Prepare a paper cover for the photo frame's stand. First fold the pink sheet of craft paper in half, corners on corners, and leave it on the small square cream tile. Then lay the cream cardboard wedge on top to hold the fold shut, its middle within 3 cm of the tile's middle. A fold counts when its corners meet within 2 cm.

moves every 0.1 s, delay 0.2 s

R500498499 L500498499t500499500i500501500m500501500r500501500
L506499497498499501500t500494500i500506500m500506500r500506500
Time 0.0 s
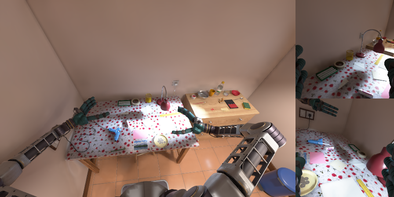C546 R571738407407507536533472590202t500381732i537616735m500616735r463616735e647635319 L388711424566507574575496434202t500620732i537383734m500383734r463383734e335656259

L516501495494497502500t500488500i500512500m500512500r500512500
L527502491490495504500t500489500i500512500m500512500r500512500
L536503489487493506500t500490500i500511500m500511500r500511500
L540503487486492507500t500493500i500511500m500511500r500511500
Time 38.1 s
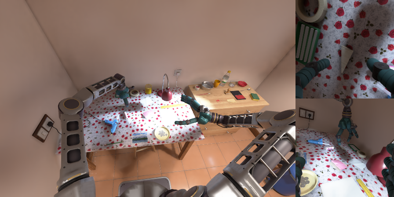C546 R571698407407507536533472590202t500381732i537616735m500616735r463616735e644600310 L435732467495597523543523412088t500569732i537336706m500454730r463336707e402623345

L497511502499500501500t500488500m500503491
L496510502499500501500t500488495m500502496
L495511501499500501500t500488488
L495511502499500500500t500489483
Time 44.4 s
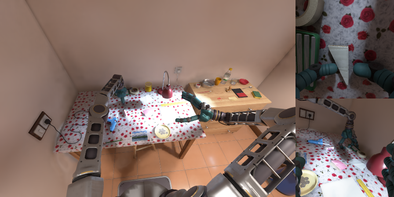C546 R571689407407507536533472590202t500381732i537616735m500616735r463616735e642594308 L428746482496598520526520405034t500533707i537362725m500472709r463361725e426644354

Lt500498500m500501500
Lt500498500m500501500r500501500
Lm500501500
Lt500498500m500501500
Lm500501500
Lt500498500m500501500
Lm500501500
Lt500498500m500501500
Lm500501500
hold
Lt500498500m500501500
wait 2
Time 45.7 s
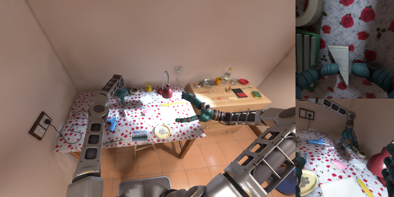C546 R571689407407507536533472590202t500381732i537616735m500616735r463616735e642593308 L428746482496598520525520405026t500529707i537362725m500475709r463362725e426644354

Lm500501500
hold
Lt500498500
hold
Lm500501500
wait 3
Lt500499500
hold
Lm500501500
Lt500499500
hold
Lt500499500m500501501
hold
Lt500499500m500501501
Lt500499500
Lm500501500
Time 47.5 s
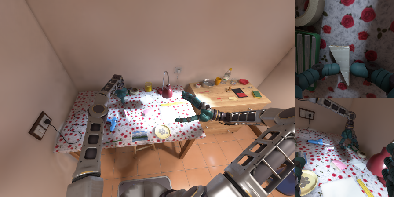C546 R571689407407507536533472590202t500381732i537616735m500616735r463616735e642593308 L428746483496598521525521406022t500527707i537362725m500477709r463362725e425644354

Lt500499500
hold
Lt500499500
Lt500499500m500501501
hold
Lt500499500
Lt500499500m500502500
Lt500499500
Lt500499500
Lt500499500
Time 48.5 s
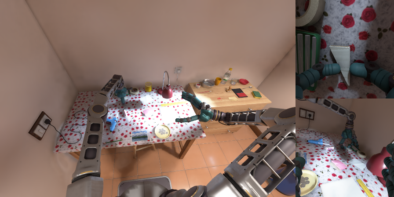C546 R571689407407507536533472590202t500381732i537616735m500616735r463616735e642593308 L428746483496598521525521406019t500525707i537362725m500478708r463362725e425644354

hold
Lt500499500
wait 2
L501499496
L502497494
L503496492
L505496491t500499500m500501501
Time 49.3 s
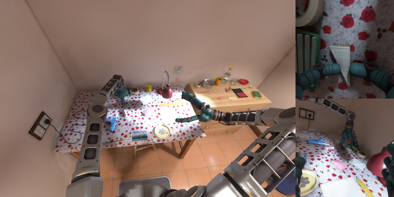C546 R571689407407507536533472590202t500381732i537616735m500616735r463616735e642593308 L428746482496598521525521406017t500524707i537362725m500479708r463362725e423643353

L508495489
L505495491t500498501i500474481m500501502r500474481
Lt500499500i500475482m500500501r500475482
Lt500500501i500479484m500499501r500479484
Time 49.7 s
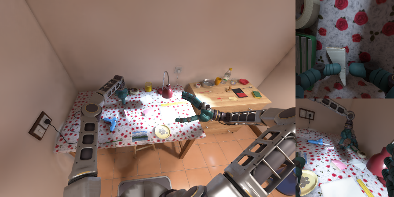C546 R571689407407507536533472590202t500381732i537616735m500616735r463616735e642594308 L431745479495598522525522406016t500524707i537357723m500480710r463357722e416639352

Lt500499500m500501500r500493494
L499498498500500500500i500502502m500503499r500502502
L499498499499500500500t500499499i500503503m500502499r500503503
L499498499496500499500t500501500i500501501m500499500r500501501
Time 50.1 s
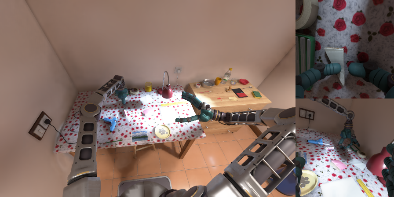C546 R571689407407507536533472590202t500381732i537616735m500616735r463616735e642593308 L431745479496598521525521406014t500523708i537337707m500481710r463337707e416639351

Lt500503500i500498498m500496501r500497498
L500500498i500497497m500496501
L499500498
L500500498500500500500
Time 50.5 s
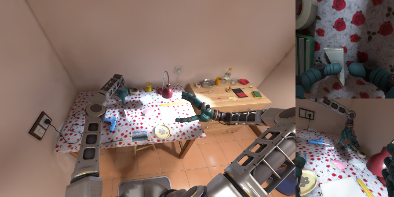C546 R571689407407507536533472590202t500381732i537616735m500616735r463616735e642593308 L430745479497598517525517405018t500525708i537337708m500479710r463336707e422642353

L500500498
hold
L500500496m500499501
L502500495m500498501
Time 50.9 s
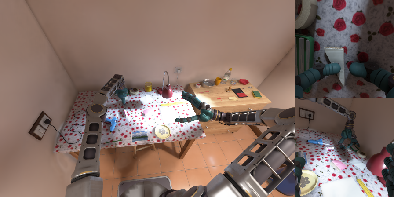C546 R571689407407507536533472590202t500381732i537616735m500616735r463616735e642593308 L431745479497598517525517405019t500525708i537336707m500478710r463336707e423642353

L505500493
L507499491
L508499490m500500501
L508499489
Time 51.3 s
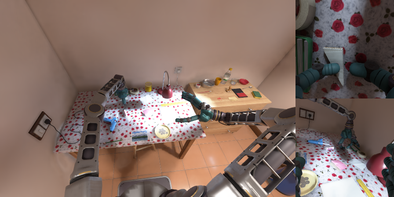C546 R571689407407507536533472590202t500381732i537616735m500616735r463616735e642594308 L433745477497598518526518405021t500526707i537336707m500476710r463336707e420640353

L506499492
hold
L500499498m500501501
hold
